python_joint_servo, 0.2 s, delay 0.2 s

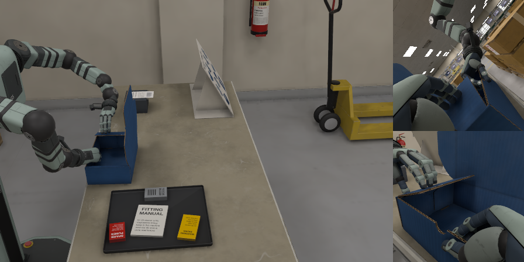R joints 93 32 20 119 -42 20 -49, 377 -28 59, -17 72 -67, 95 29 7, 0, tips 19 37 103, 17 46 104, 3 43 104, -9 39 101. L joints 49 58 108 99 30 -37 -137, 413 107 89, 1 -58 -81, -2 81 -58, 66, tips 13 -1 104, 18 -79 106, 3 -80 105, -11 -77 102. Torso joints 826. Base. Camera 748 -1431 975, 3 86 -50, 100 -4 -1
right.servo_j([1.629, 0.557, 0.348, 2.079, -0.725, 0.340, -0.859])
right.gripper.move(0.000)
right.move_thumb(0.019, 0.037, 0.103)
right.move_index(0.017, 0.046, 0.104)
right.move_middle(0.003, 0.043, 0.104)
right.move_ring(-0.009, 0.039, 0.101)
left.servo_j([0.858, 1.020, 1.879, 1.729, 0.530, -0.645, -2.399])
left.gripper.move(0.066)
left.move_thumb(0.013, -0.001, 0.104)
left.move_index(0.018, -0.079, 0.106)
left.move_middle(0.003, -0.080, 0.105)
left.move_ring(-0.011, -0.077, 0.102)
torso.move(0.826)
base.move(0.000, 0.000, 0.000)

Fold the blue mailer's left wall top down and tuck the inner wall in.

right.servo_j([1.619, 0.548, 0.350, 2.070, -0.712, 0.348, -0.848])
right.move_thumb(0.018, 0.071, 0.080)
right.move_index(0.016, 0.026, 0.093)
right.move_middle(0.004, 0.032, 0.098)
right.move_ring(-0.009, 0.036, 0.100)
left.servo_j([1.005, 0.974, 1.839, 1.815, 0.764, -0.351, -2.340])
left.gripper.move(0.046)
left.move_thumb(0.013, -0.011, 0.104)
left.move_index(0.018, -0.069, 0.106)
left.move_middle(0.003, -0.068, 0.105)
left.move_ring(-0.011, -0.068, 0.102)
